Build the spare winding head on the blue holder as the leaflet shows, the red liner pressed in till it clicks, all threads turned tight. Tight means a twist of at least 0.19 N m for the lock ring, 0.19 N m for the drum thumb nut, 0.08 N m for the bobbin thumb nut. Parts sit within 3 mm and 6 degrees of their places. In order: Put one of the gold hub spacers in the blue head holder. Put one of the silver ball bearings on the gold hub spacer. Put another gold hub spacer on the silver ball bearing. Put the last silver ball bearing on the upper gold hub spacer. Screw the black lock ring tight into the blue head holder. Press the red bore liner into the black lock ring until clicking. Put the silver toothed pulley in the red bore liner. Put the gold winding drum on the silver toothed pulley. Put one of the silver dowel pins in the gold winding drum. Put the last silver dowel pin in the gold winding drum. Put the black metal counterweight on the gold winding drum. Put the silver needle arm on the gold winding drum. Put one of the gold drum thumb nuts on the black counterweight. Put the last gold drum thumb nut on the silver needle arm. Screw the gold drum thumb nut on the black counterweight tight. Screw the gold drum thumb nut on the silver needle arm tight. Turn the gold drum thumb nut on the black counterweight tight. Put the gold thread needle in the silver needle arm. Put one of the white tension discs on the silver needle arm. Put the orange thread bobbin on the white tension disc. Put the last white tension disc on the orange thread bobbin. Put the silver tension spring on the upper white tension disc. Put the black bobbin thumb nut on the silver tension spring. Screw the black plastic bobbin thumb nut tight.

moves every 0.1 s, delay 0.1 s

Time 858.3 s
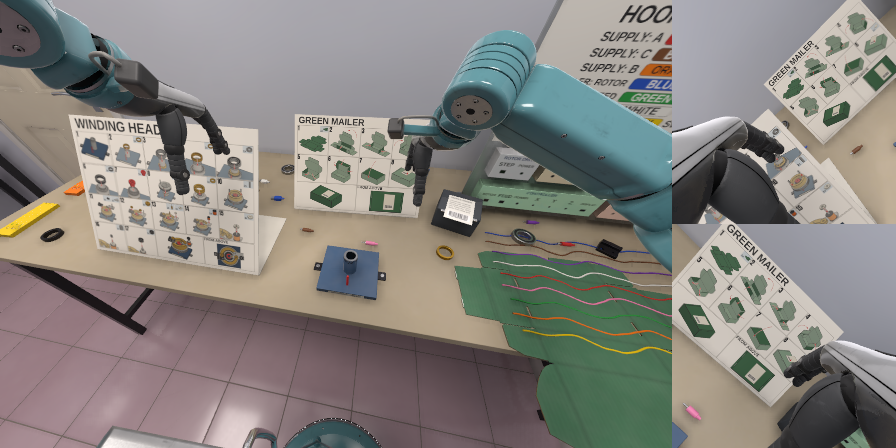C545 R540563341500600500514500599096t515488623i521606624m504606625e597539283 L447546329500600500486500401096t515512623i521394624m504394625e382529282 E508545

hold
E492499
E470496
E438492
E405487
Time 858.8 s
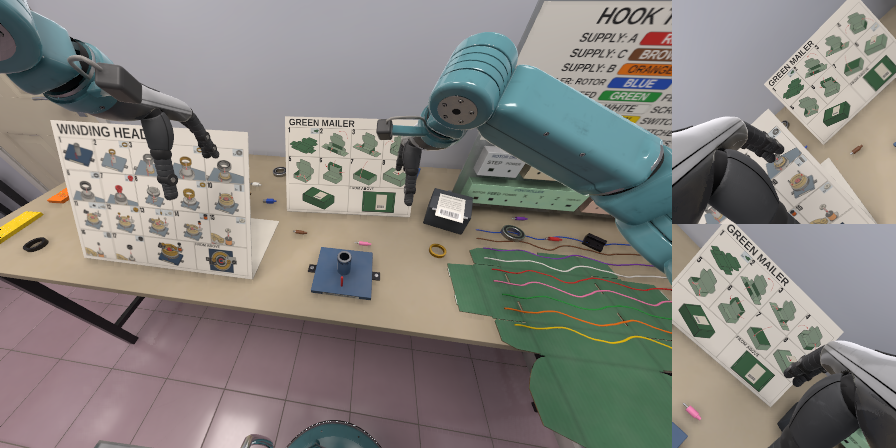C544 R528563345500600500504500600096t515488623i521606624m504606625e591539293 L437546322500600500497500400096t515512623i521394624m504394625e377529268 E501545

E378483
E360480
E353480
E358481
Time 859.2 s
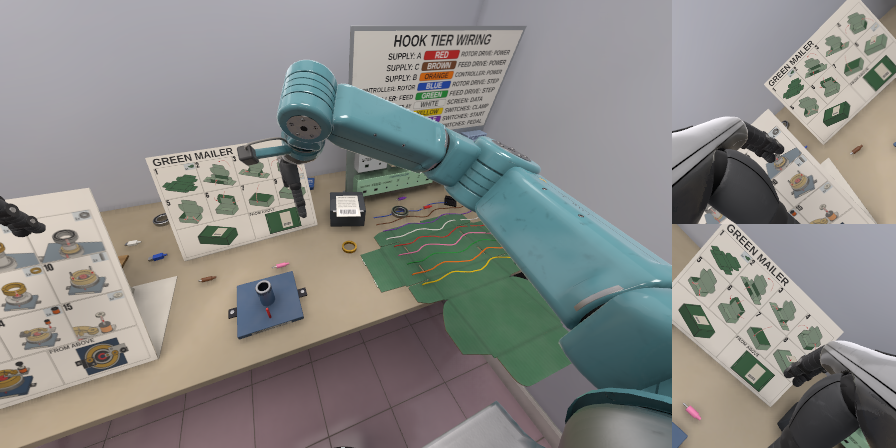C540 R460565340500600500450500586096t515488623i521606624m504606625e541541330 L396548273500600500551500414096t515512623i521394624m504394625e374531195 E469540

E375483
E402486
E437491
hold
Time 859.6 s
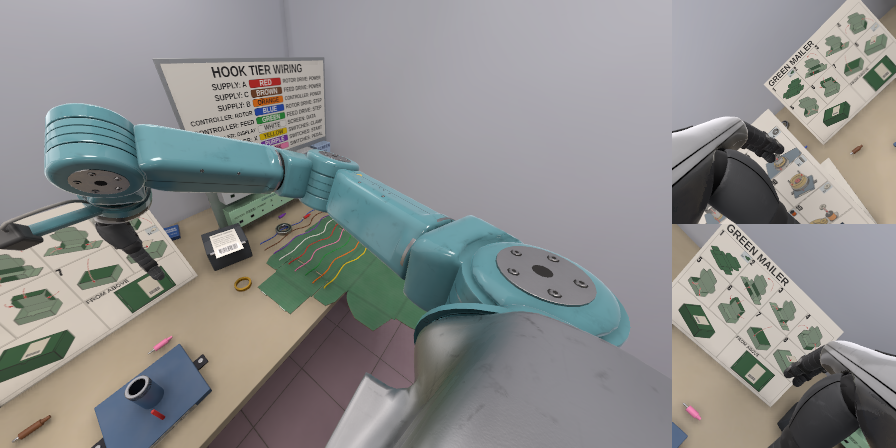C536 R413567309500600500416500554096t515488623i521606624m504606625e490543337 L386549219500600500584500446096t515512623i521394624m504394625e402533140 E442536

hold
hold
hold
hold
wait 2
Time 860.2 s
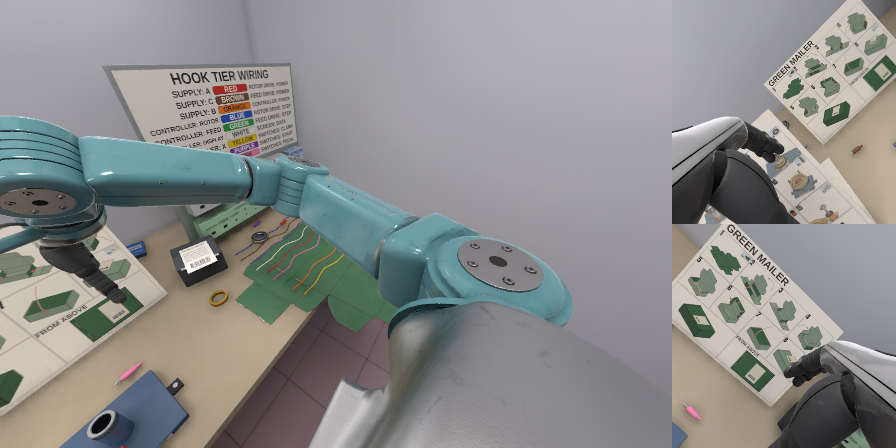C535 R409567305500600500413500550096t515488623i521606624m504606625e485543336 L386550214500600500587500450096t515512623i521394624m504394625e406533136 E439536

R500497500 L500497500
R501491500e499501496 L501492500e499498503
R501484499e499498493 L501485499e499495504
R501479499e500492492 L501479499e500490505
R501475500e500488491 L501474499e500486506
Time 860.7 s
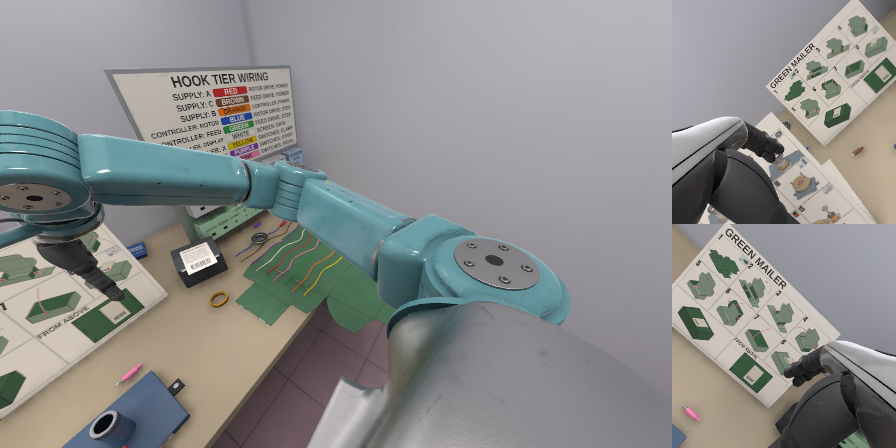C535 R408566306500600500413500550096t515488623i521606624m504606625e483545335 L385549215500600500587500450096t515512623i521394624m504394625e404534138 E439536

R500474500e500485491 L500473500500500501500e501483506
R500477500e501484493 L500477500e502483503
R500481500e502485494 L500481500e502484502
R500481500e502485494 L500481500e502484503
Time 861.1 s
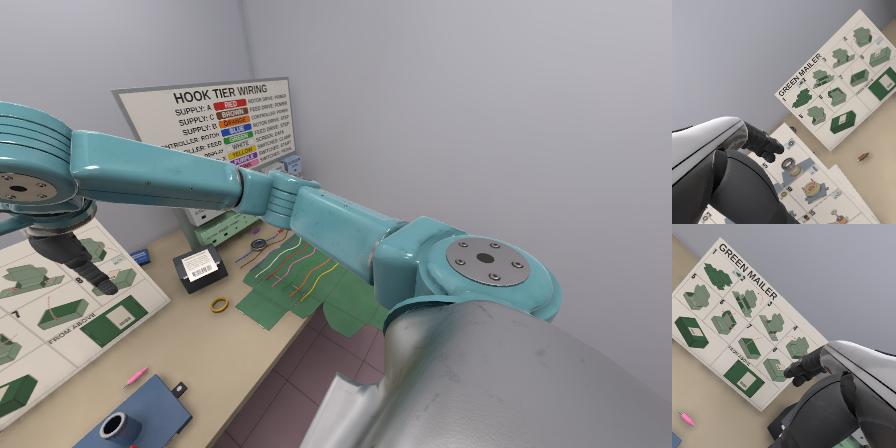C535 R405564307500600500413500550096t515488623i521606624m504606625e480548333 L383547216499600500587501450096t515512623i521394624m504394625e402536142 E439536

R500479500e502484494 L500479501e502483503
R500479500e502484494 L500479500e502483503
R499480500e502484494 L499480500e502483502
R499480500e502484494 L499481500e502483502
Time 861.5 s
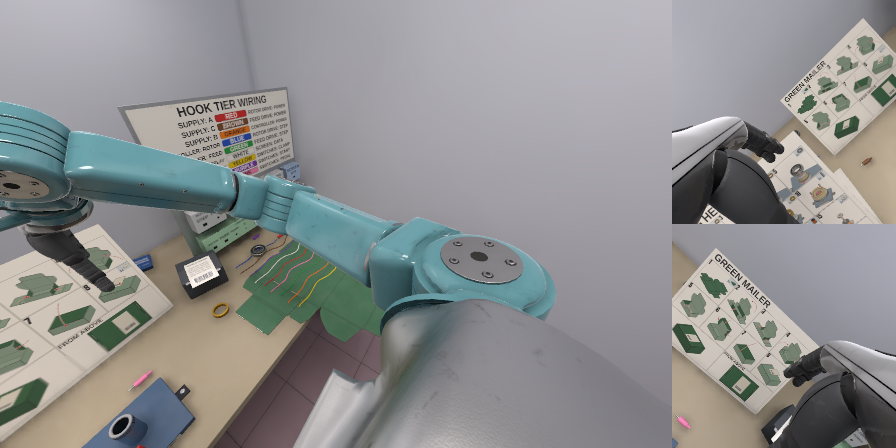C535 R403565309500600500414500550096t515488623i521606624m504606625e478550332 L380547218499600500587501450096t515512623i521394624m504394625e400538144 E439536

R500480500e502484494 L500480500e502483503
R500478501e501483494 L500478500e501482504
R500480500e500485494 L500480501e501484504
R499483500e500488493 L499482501500500499500e501487504
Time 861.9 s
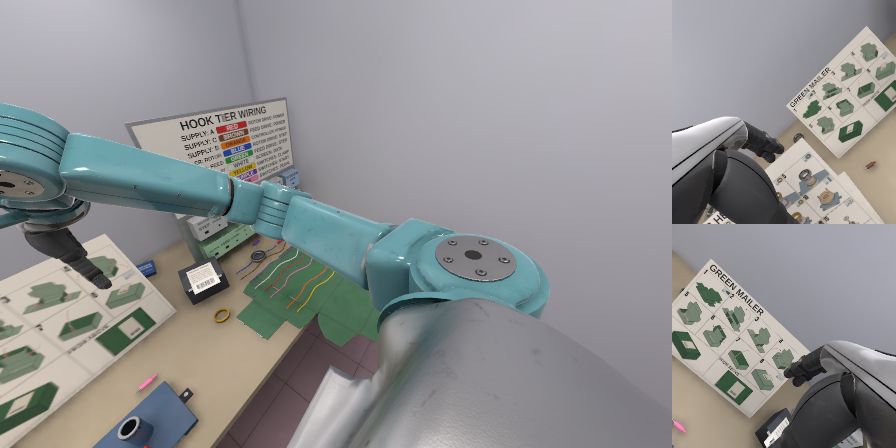C535 R400565310500600500413500550096t515488623i521606624m504606625e476552330 L378548219499600500587501450096t515512623i521394624m504394625e398540147 E439536

R499486501e501490493 L499485500e502488503
R500491500e501494493 L500490500e502491502
Re500500495 L500497500e501498502
hold
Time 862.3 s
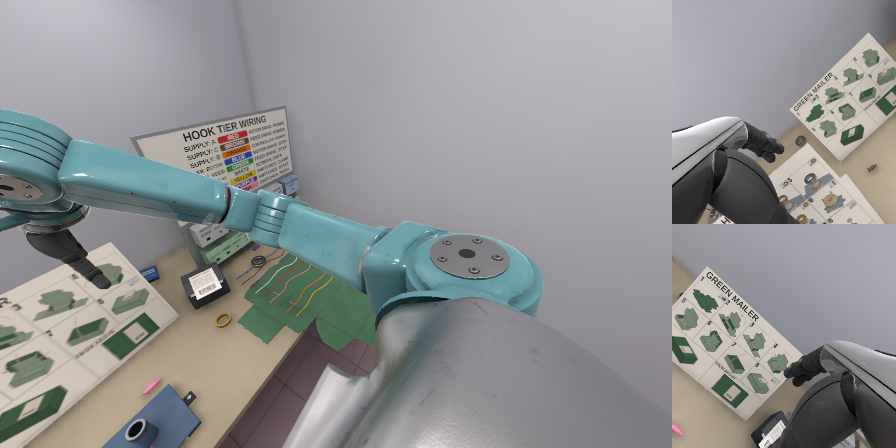C535 R399568311500600500413500550096t515488623i521606624m504606625e475557329 L376550220500600500587500450096t515512623i521394624m504394625e397544149 E439536

R499500501
hold
hold
hold
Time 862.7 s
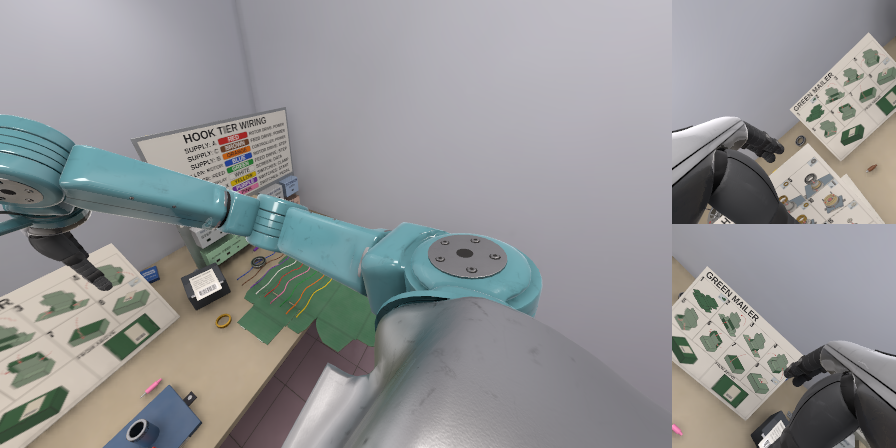C535 R399568312500600500413500550096t515488623i521606624m504606625e475557329 L376550220500600500587500450096t515512623i521394624m504394625e398545149 E439536

hold
Ri501500500
Ri502500500m501500500
Rm502500500
Rm502500500
R500500500
Ri501500500
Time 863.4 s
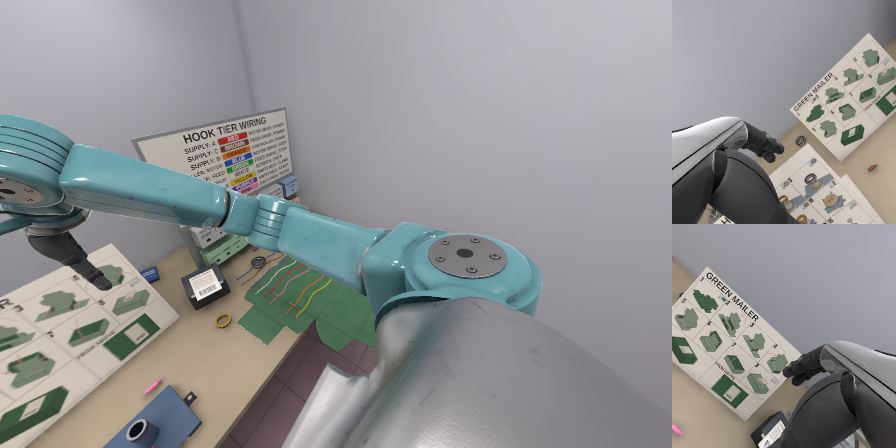C535 R399567311500600500413500550096t515488623i524605624m506606625e475557329 L376550220500600500587500450096t515512623i521394624m504394625e397545149 E439536

hold
Ri501498501
R501504502t500505501i500491501m500494500
R501509504t500511501i500486501m500488500
R502519509t500511501i500488500m500488500
R504529514t500513500i500490499m500488500
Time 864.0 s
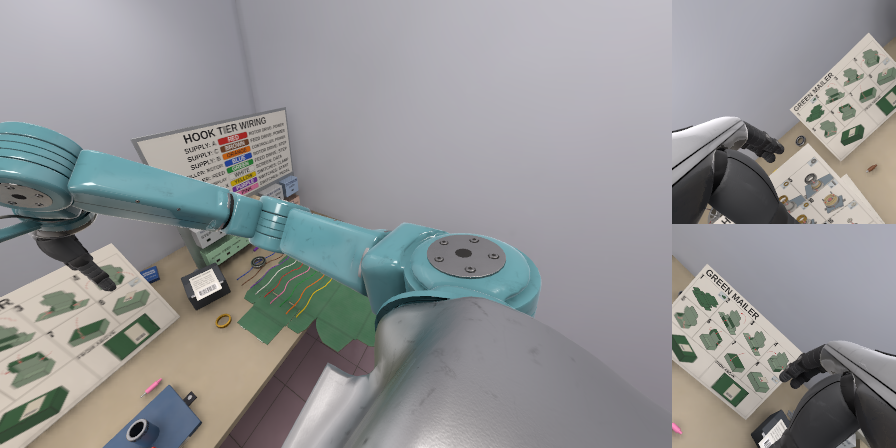C535 R399571313500600500414500550082t515497624i524592626m506596625e477560330 L376550220500600500587500450096t515512623i521394624m504394625e398545149 E439536

R506540518t500511500i500496500m500489500
R507547521t500505500i500495500m500495500
R507551523t500504500m500495500
R507552524t500506500i500495500m500499500
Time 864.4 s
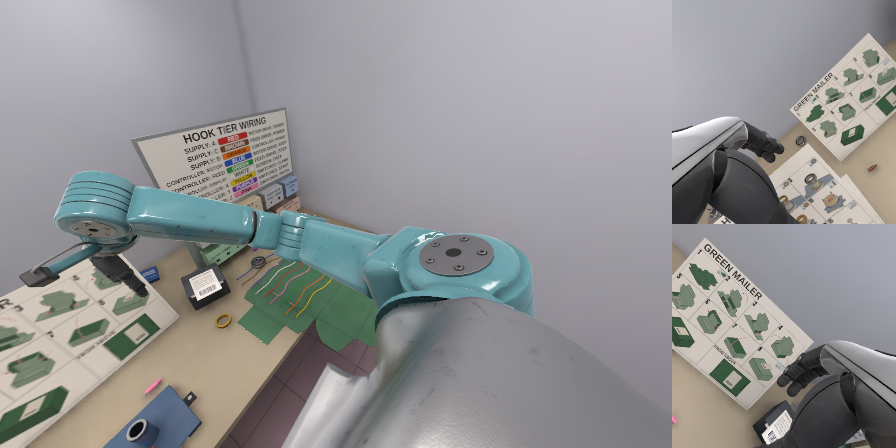C535 R402590322500600500413500550066t515506624i524586625m506587625e486570333 L376550220500600500587500450096t515512623i521394624m504394625e397545149 E439536

R506552523t500502500i500499500m500498500
R507553523t500505500i500497500m500497500
R507553522t500499500i500501500m500499500
R507553522e520516502
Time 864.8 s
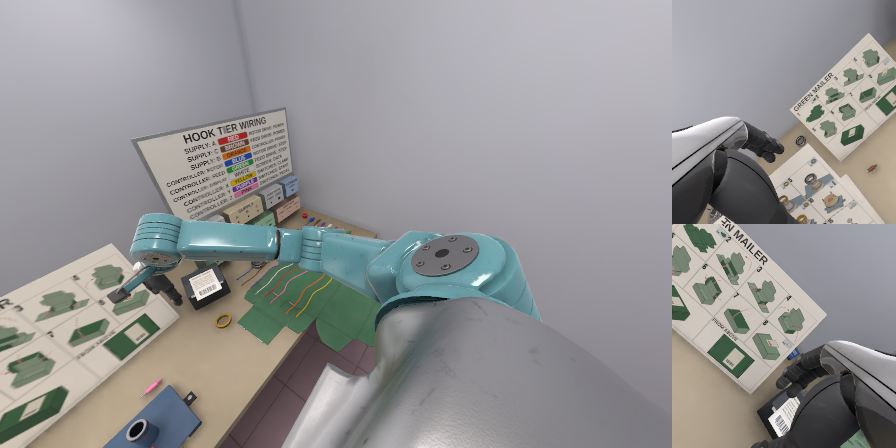C535 R405612331501600500413501550058t515511624i524583625m506584625e496579334 L376550220500600500587500450096t515512623i521394624m504394625e398545149 E439536

R506553521e517514500
R506553521e514514497
R506552521t500499500e511514495
R506552521e508513493 L500500500
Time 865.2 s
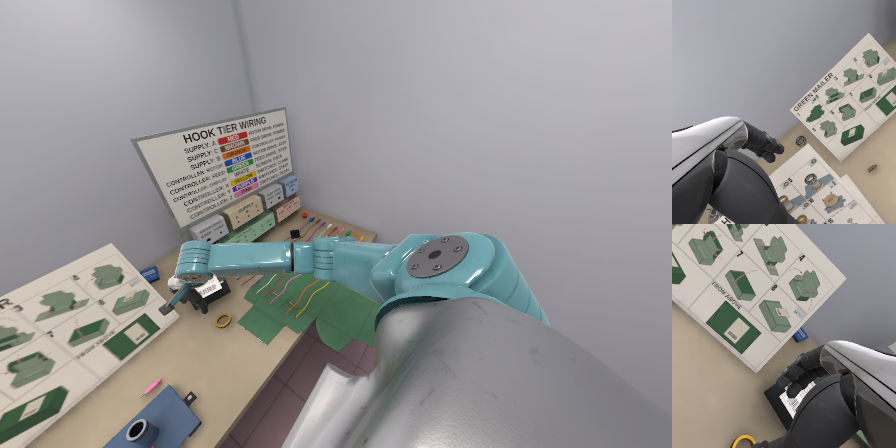C535 R407635340501600500413501550061t515509624i524585625m506585625e501585333 L376550220500600500587500450096t515512623i521394624m504394625e397545149 E439536

R506549519e504511492
R505544516
R504534512
R503523508
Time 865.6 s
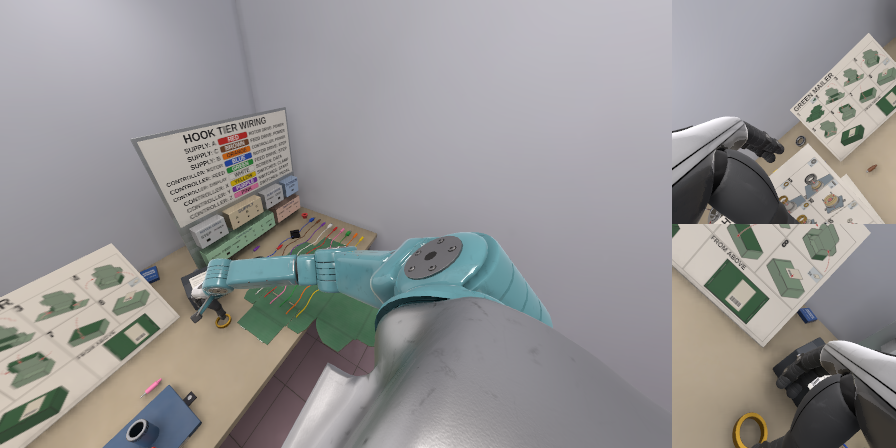C535 R409653347501600500413501550061t515509624i524585625m506585625e501589330 L376550220500600500587500450096t515512623i521394624m504394625e397545149 E439536

R501512504
hold
hold
hold
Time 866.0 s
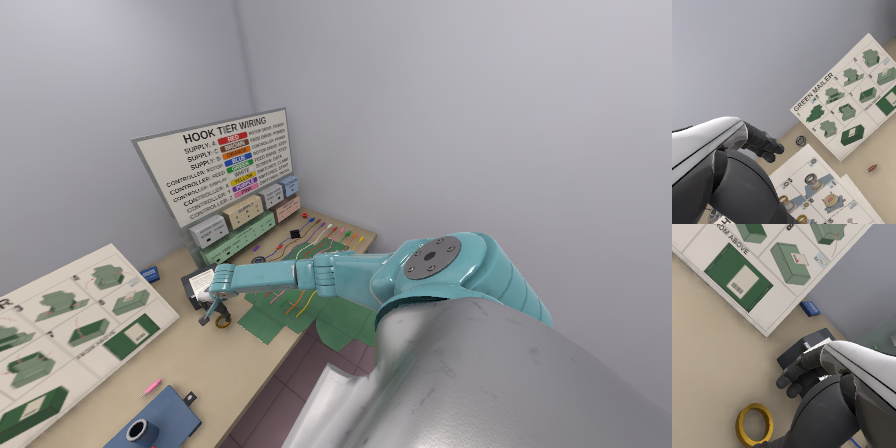C535 R410656348500600500413500550061t515509624i524585625m506585625e501590329 L376550220500600500587500450096t515512623i521394624m504394625e397545149 E439536

R500500501
hold
hold
R499502500
R499505501
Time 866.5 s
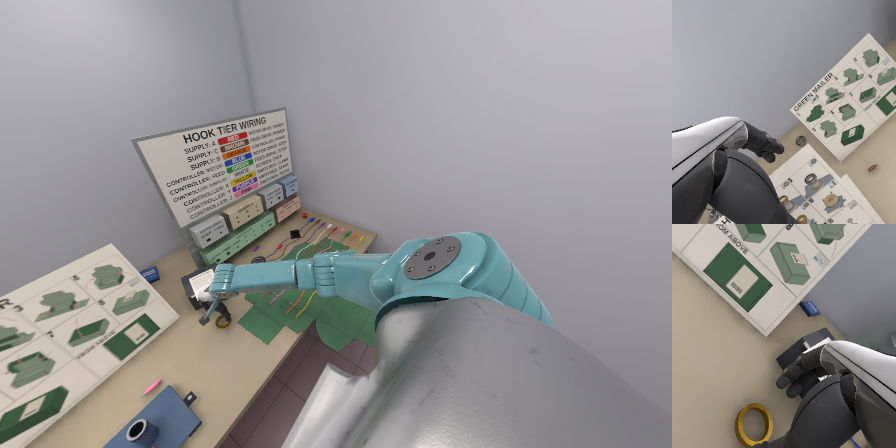C535 R410656349500600500414500550061t515509624i524585625m506585625e501590329 L376550220500600500587500450096t515512623i521394624m504394625e397545149 E439536

R499509501
R500512501
R500514500
R500515501
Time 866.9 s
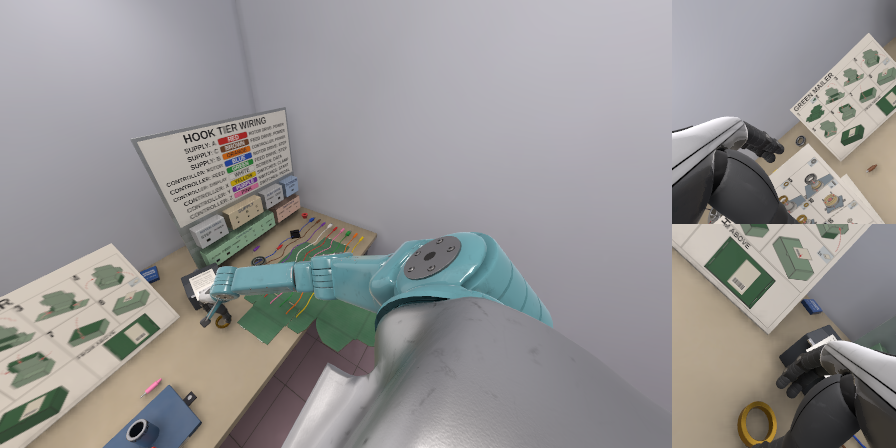C535 R409661349500600500413500550061t515509624i524585625m506585625e499591327 L376550220500600500587500450096t515512623i521394624m504394625e397545149 E439536

R500514501
R500513500t500503500i500497500m500497500
R500510500t500502500i500499500m500499500
R500507500t500507500i500497500m500497500
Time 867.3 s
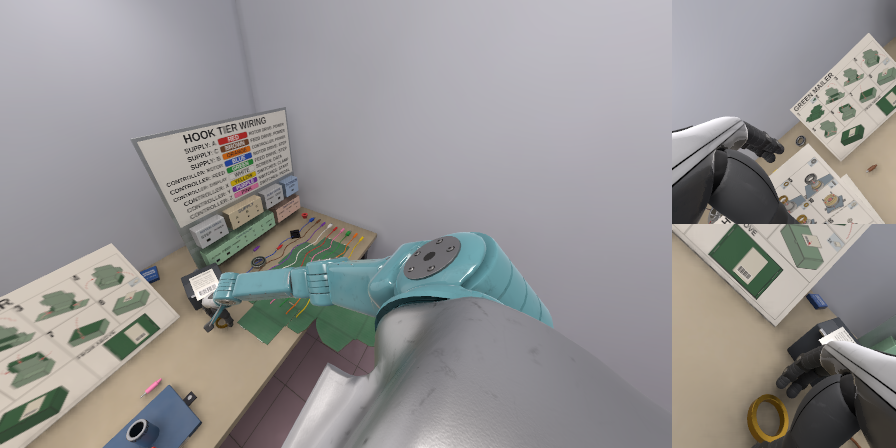C535 R409666349500600500414500550059t515509624i524584625m506584625e497592324 L376550220500600500587500450096t515512623i521394624m504394625e397545149 E439536

Rt500503500i500497500m500497500
R500501500t500504500
Rt500508499i500494500m500494499
Rt501513499i499493500m500493499
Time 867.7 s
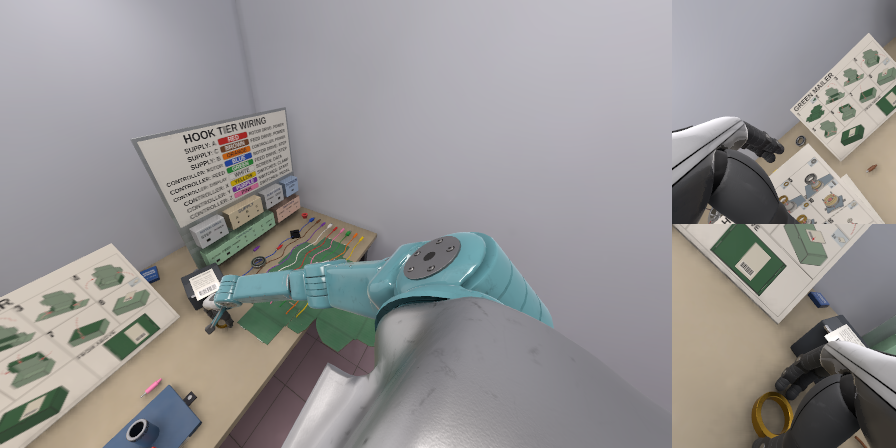C535 R409667349500600500413500550052t515514624i524581625m506581625e496592324 L376550220500600500587500450096t515512623i521394624m504394625e397545149 E439536

Rt501513499i499493500m500493499
Rt500511498i499493499m500493499
Rt500510498i500492499m500492499
Rt500510498
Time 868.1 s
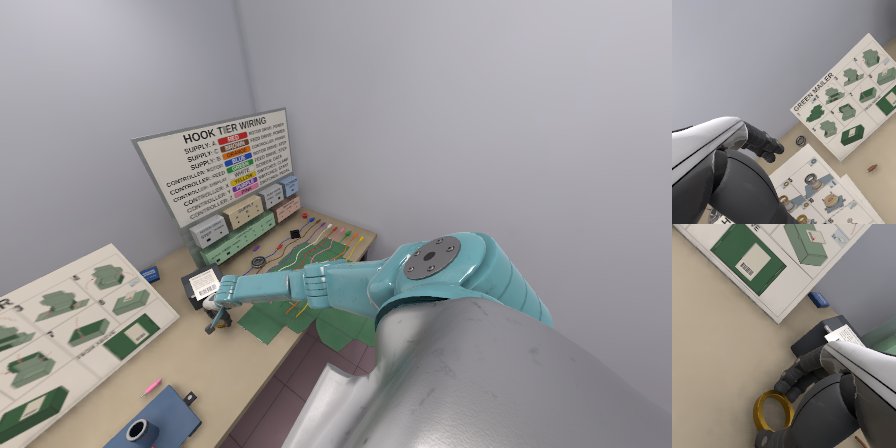C535 R409667349500600500414500550041t516521624i523577625m506577625e496592324 L376550220500600500587500450096t515512623i521394624m504394625e397545149 E439536

hold
Rt500511498
E507502
E526507
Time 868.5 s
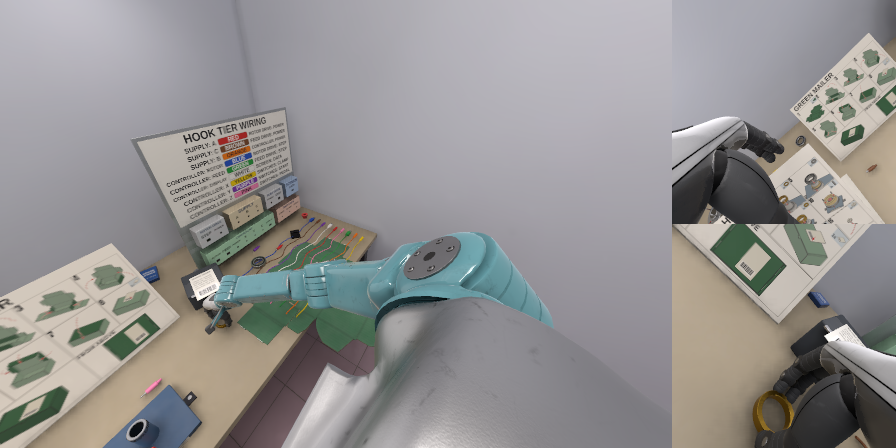C535 R409667349500600500414500550041t515520624i524576625m506576625e497592324 L376550221500600500587500450096t515512623i521394624m504394625e397545149 E440536

E556514
E588522
E617529
E638535
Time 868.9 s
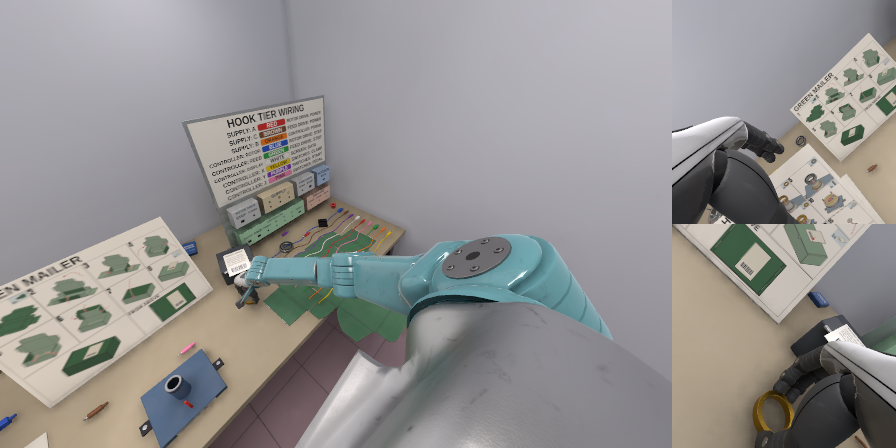C539 R444666369500600500429500571041t515520624i524576625m506576625e522591322 L379549253500600500571500430096t515512623i521394624m504394625e381543178 E454540

E649538
E650538
E640535
E620530
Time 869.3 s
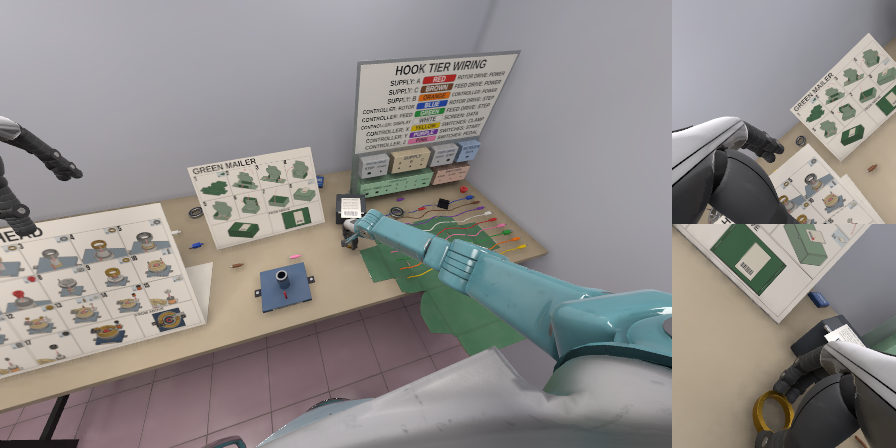C548 R540662377500600500485500599041t515520624i524576625m506576625e575587293 L418545322500600500515500401096t515512623i521394624m504394625e376539260 E491549

E592523
E557514
hold
hold
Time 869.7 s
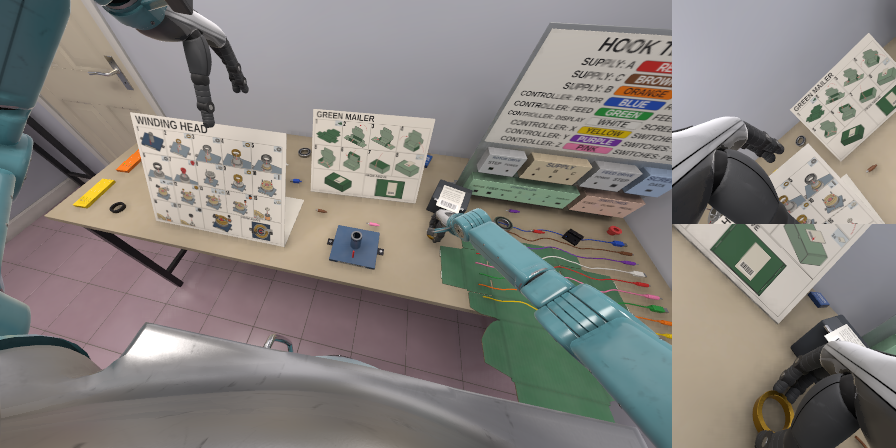C554 R593660352500600500523500597041t515520624i524576625m506576625e593585261 L460543347500600500477500403096t515512623i521394624m504394625e397537306 E513554

hold
hold
hold
hold
R500498500 L496504499e493498495
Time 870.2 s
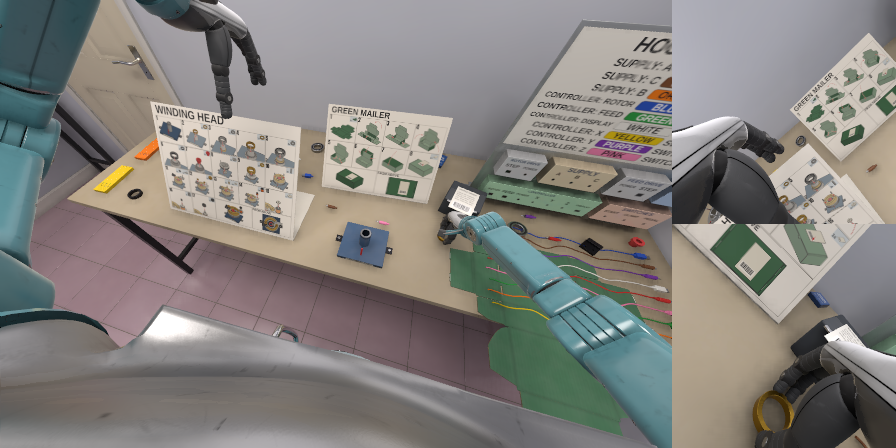C554 R595660350500600500525500597041t515520624i524576625m506576625e594585259 L462543348500600500475500403096t515512623i521394624m504394625e399537308 E514555

R500495500 L491510499e485498489
R499489500t502512498 L482518497e477502481
R496484500501499500500 L475526496e472506474
R490480499 L469535495
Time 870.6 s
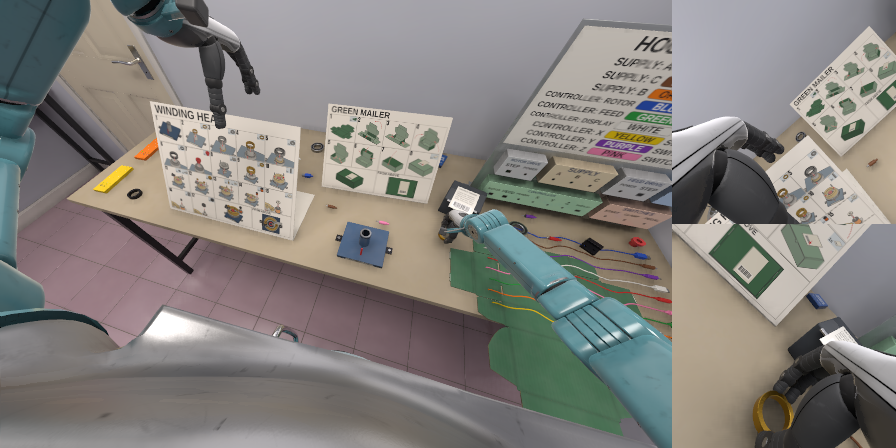C554 R594656350500600500525500597041t516520624i524575625m506576625e596584258 L455550347500600500475500403096t515512623i521394624m504394625e390538301 E514555

R483479498500498500500 L466540495
R473478498499497500500 L464542494
R466479497500496500500 L464542494
R459481496500495500500e499500501 L465543494
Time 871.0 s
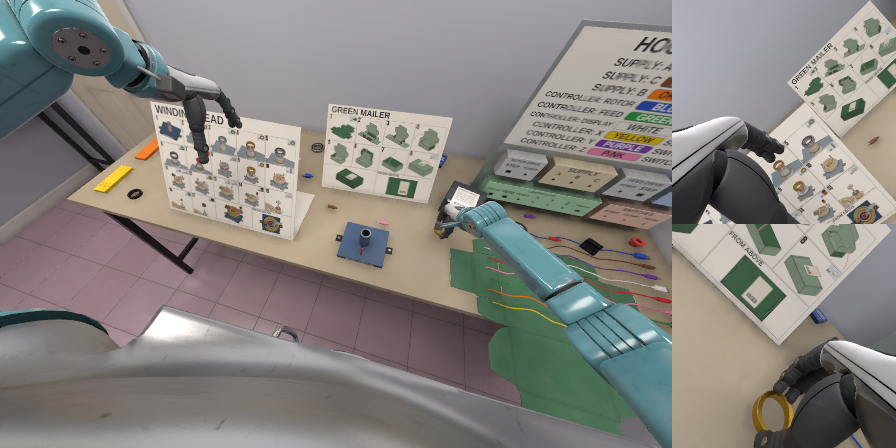C554 R584647349500600501521499598041t516520624i524575625m506575625e598585256 L441567345500600500475500403096t515512623i521394624m504394625e376538282 E514555

R457483495500495500500 L467544495
R456483496500495500500 L468545495
R455485496499495500500 L468545495
R454487496499495501500 L468545495
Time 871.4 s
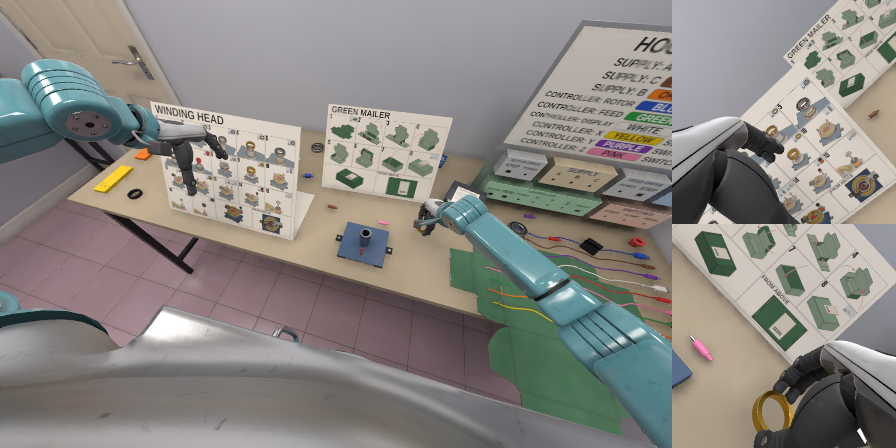C554 R566640347500600500514500599041t516520624i524575625m506575625e595585258 L427586343500600500475500403096t515512623i521394624m504394625e369531268 E514555

R454489495500495501500 L470545496
R453492495500494500500 L473541496
R453494495500494500500 L477535497
R453496496500495500500e479502511 L483525498
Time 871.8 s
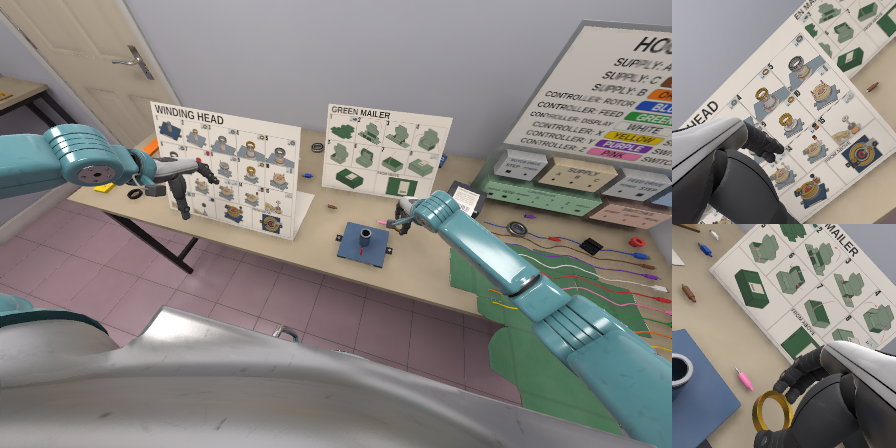C554 R546636346500600500506500600041t516520624i524575625m506575625e587588261 L415603342500600500475500403096t515512623i521394624m504394625e369528264 E514555

R454498495500495500500e478501511 L490516498
R458498496500495500500 L496508499
R464500496500496500500t500512498
R474501497500497500500 L500500500
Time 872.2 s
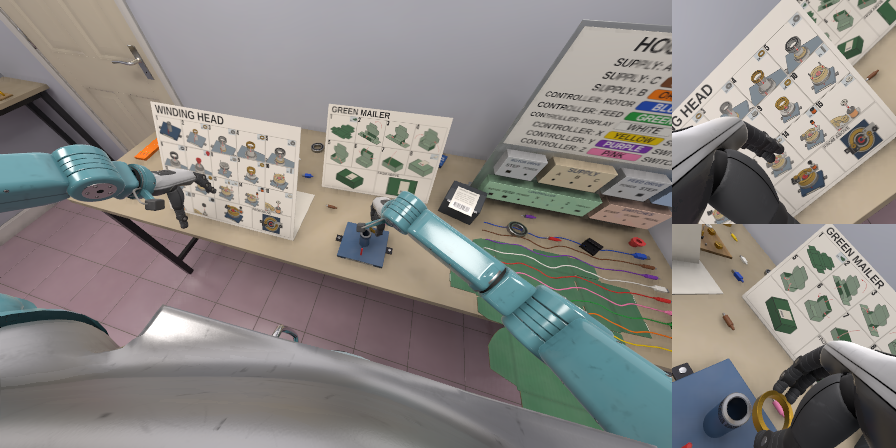C554 R529636344500600500499500600041t516520624i524575625m506575625e578588265 L413608341500600500475500403096t515512623i521394624m504394625e369528264 E514555

R483500498500498501500
R492499499
hold
hold
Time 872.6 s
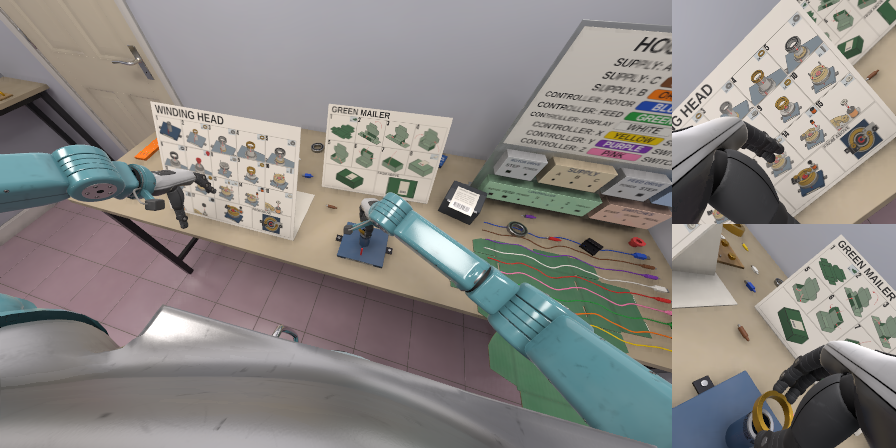C554 R524636343500600500498500600041t516520624i524575625m506575625e576589265 L413608341500600500475500403096t515512623i521394624m504394625e369528264 E514555

R501502500500500499500
R501504499
R501507499500500499500
R502509499500500498500
R501509499
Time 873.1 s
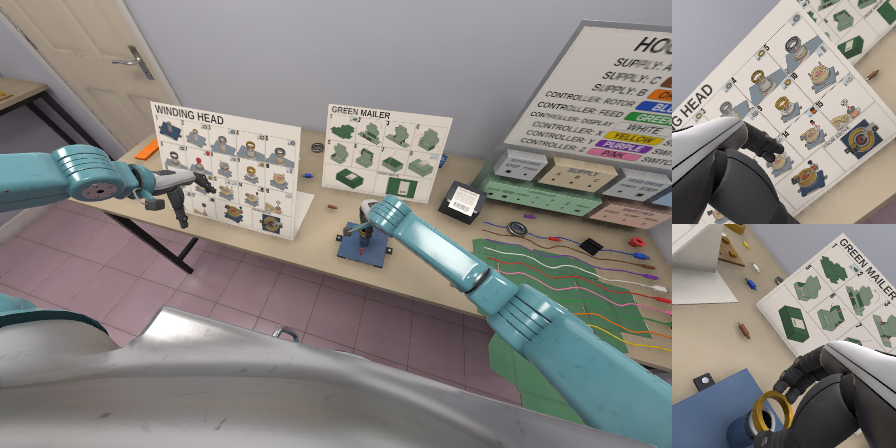C554 R524638343501600500498500600041t516520624i524575625m506575625e575589265 L413608341500600500475500403096t515512623i521394624m504394625e369528264 E514555

R500509499
R500510500
R500511500
R499512500
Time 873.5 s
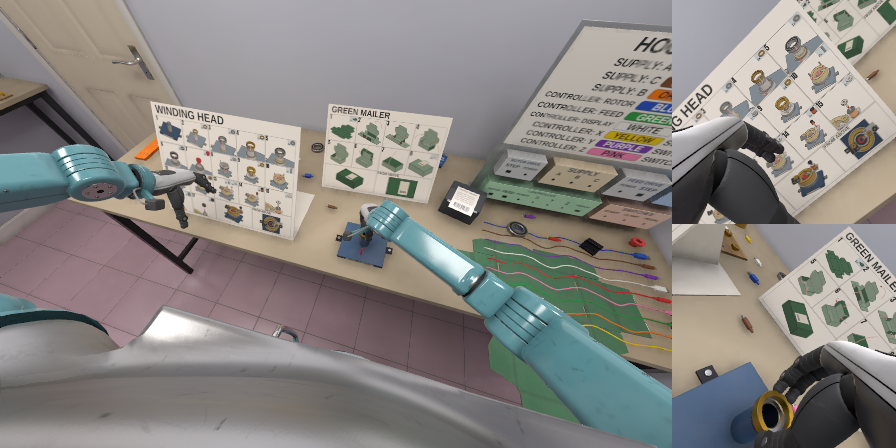C554 R525642343502600500498500600041t516520624i524575625m506575625e574590264 L413608341500600500475500403096t515512623i521394624m504394625e369528264 E514555

R500515500
R500516500
R500516500
R500515500
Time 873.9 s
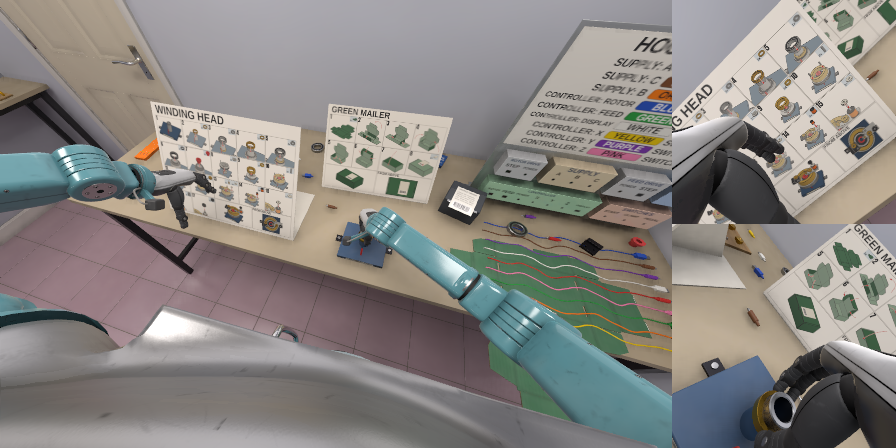C554 R525649343502600500498500600041t516520624i524575625m506575625e572592263 L413608341500600500475500403096t515512623i521394624m504394625e369528264 E514555

R500515500
R500513500
R500511500
R500507500
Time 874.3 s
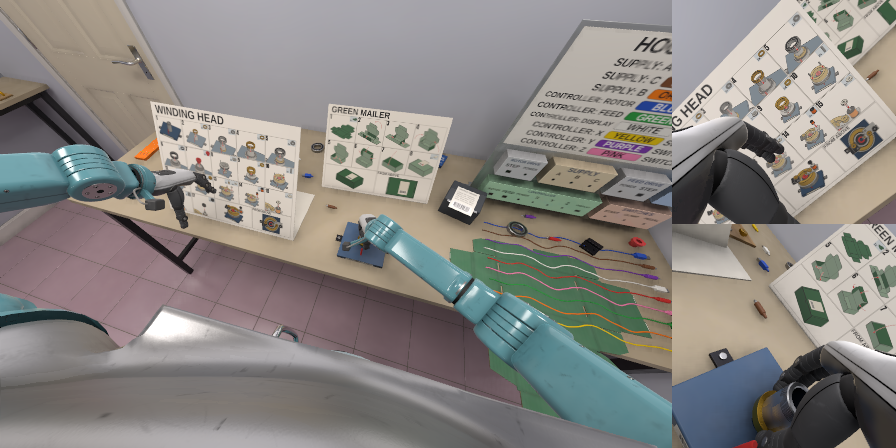C554 R525654343502600500498500600041t516520624i524575625m506575625e570592263 L413608341500600500475500403096t515512623i521394624m504394625e369528264 E514555

R500504499
R500502500
hold
R500500500
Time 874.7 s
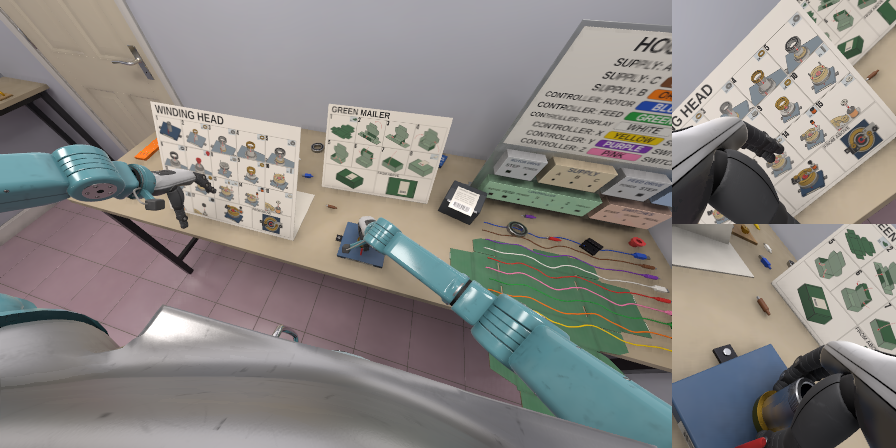C554 R525656343502600500498500600041t516520624i524575625m506575625e569593263 L413608341500600500475500403096t515512623i521394624m504394625e369528264 E514555

hold
hold
Rt500506499i499497500m500497499 L501495503500498500500
Rt501500500i500499500m500499500 L503489507500497500500
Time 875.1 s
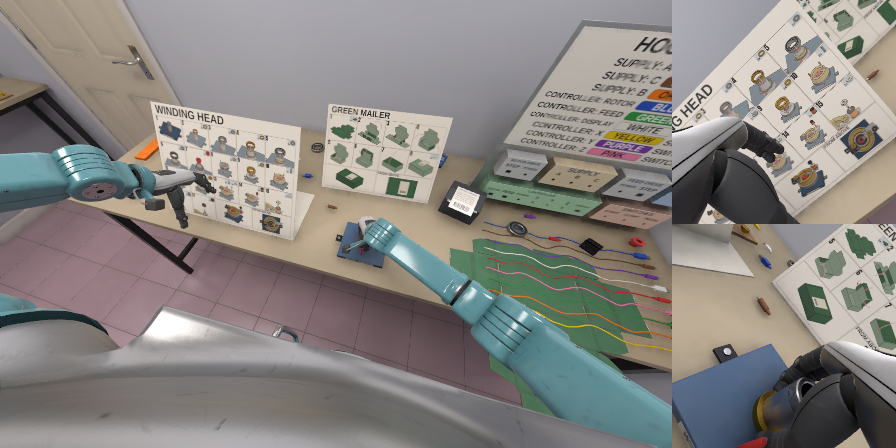C554 R524656343502600500498500600041t516520624i524575625m506575625e569593262 L413608341500600500475500403096t515512623i521394624m504394625e369528264 E514555

Rt500499500i500501500m500501500 L506479513500495500500
Rt500498500i500502500m500502500 L507470519500492500500
R500499500t500498500i500502500m500503500 L509461525500490500500
R500498500t500497500i500503500m500503500 L511457528500489500500
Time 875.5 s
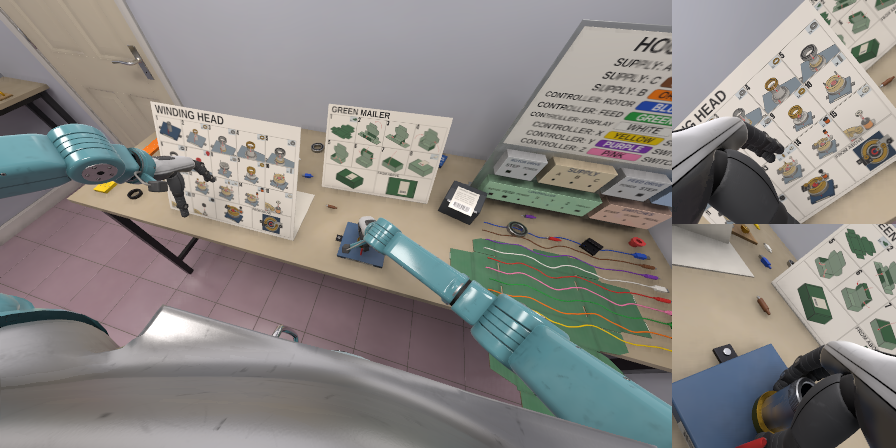C554 R525656343502600500498500600045t516518624i524577626m506577625e569593263 L415598347500600500484500401096t515512623i521394624m504394625e369531268 E514555

R500494500t500493500i500506500m500506500 L512455529500488500500
R501489500e507496503 L512454530500487501500
R501482500t499495500m500503500 L512455530500487501500
R500478500 L512456531500487501500
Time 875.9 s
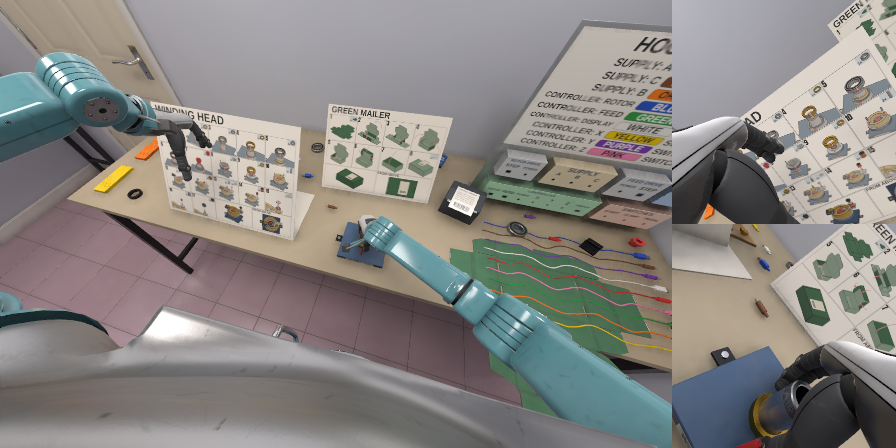C554 R525653343502600501498499600056t516512624i524583626m506583625e572592263 L420578360500600500502500400096t515512623i521394624m504394625e375540282 E514555

R500479500 L512456532500487500500
R500481500 L513456533500487500500e535500546
R500486500 L513458533501486501500
R500491501 L513458534501486501500
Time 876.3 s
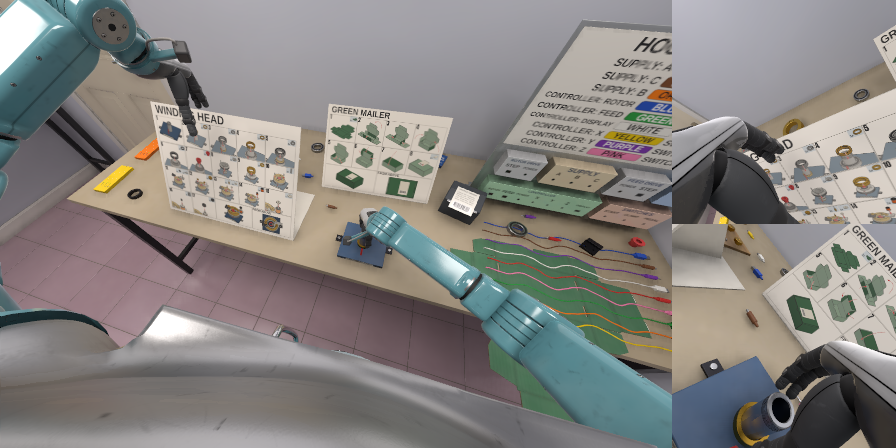C554 R525644343502600501498499600058t515510624i524583626m506583625e574590264 L426560373501600499521499402096t515512623i521394624m504394625e390541300 E514555

R500496500 L514459535500486501500
L514460535500486501500
R500500500 L513465532501487501500
L510470527501488501500
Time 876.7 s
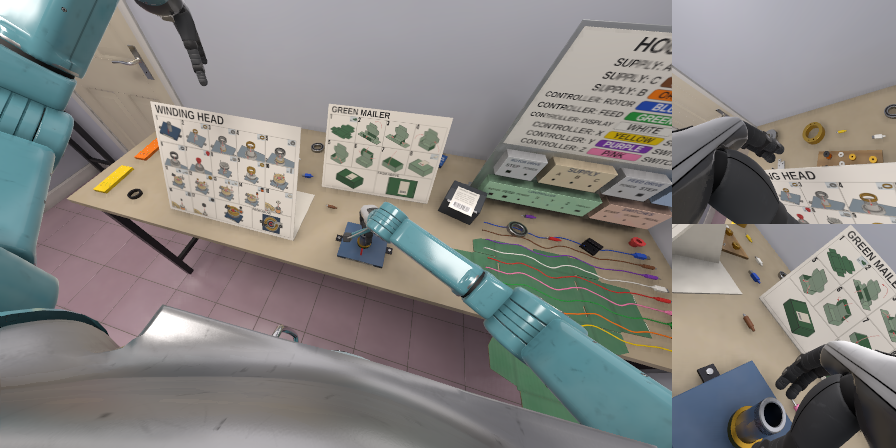C554 R525643343502600501498500600058t515510624i524583626m506583625e574590264 L432543387501600499541499409096t515512623i521394624m504394625e410531314 E514555

L507479520501491501500
L504486513501495501500
L501494507501498501500
L499499503501499501500
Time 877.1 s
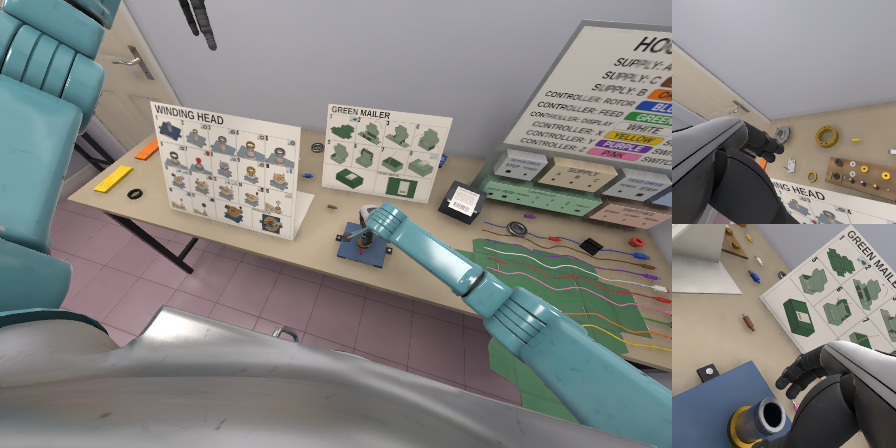C554 R525643343502600500498500600058t515510624i524583626m506583625e574590264 L434534395501600499550499414096t515512623i521394624m504394625e420524318 E514555

hold
hold
L500500500
hold
R500498500
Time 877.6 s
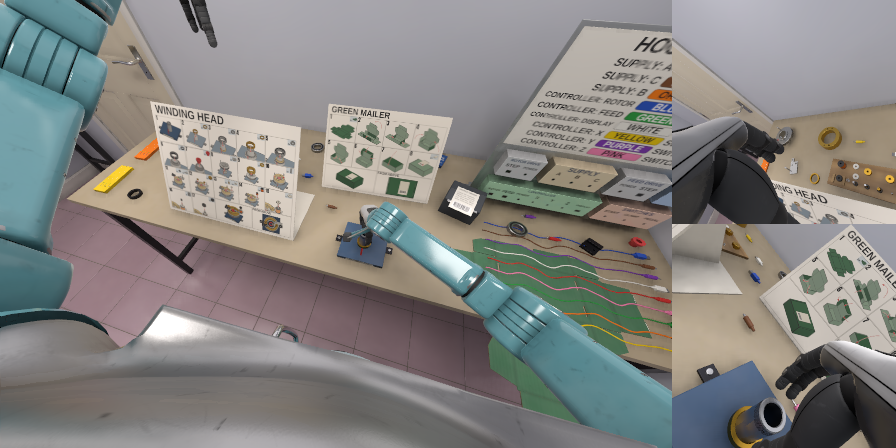C554 R525643343502600500498500600058t515510624i524583626m506583625e574590264 L434534395500600500551500414096t515512623i521394624m504394625e420524318 E514555

R500495500
R500493500500500501500
R500491500
R500489500
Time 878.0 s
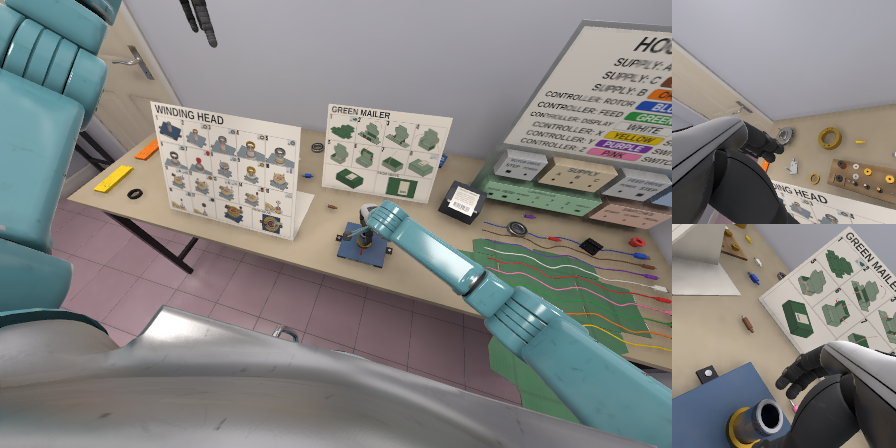C554 R524640343501600500498500600058t515510624i524583626m506583625e575590265 L434534395500600500551500414096t515512623i521394624m504394625e420524318 E514555

R501488500
R501489500499500501500
R500492500
R500495500
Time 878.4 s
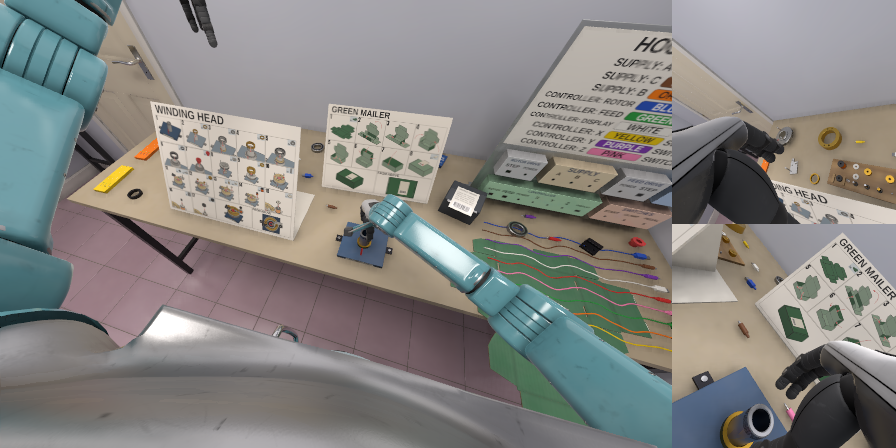C554 R525636343500600500498500600058t515510624i524583626m506583625e576589265 L434534395500600500551500414096t515512623i521394624m504394625e420524318 E514555

R500497501
hold
hold
hold
